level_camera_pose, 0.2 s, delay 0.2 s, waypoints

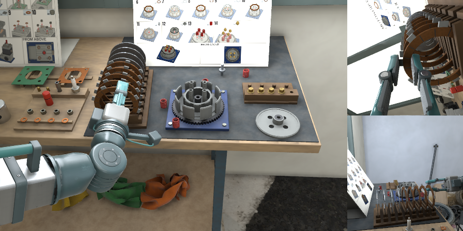R -149 465 617, 2 0 100, -38 92 1, 19. Base. Camera 581, -3 66 75, 100 5 0
R463616404502500600462592501019 B500500500

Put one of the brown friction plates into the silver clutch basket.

R463611404501500600462592501000
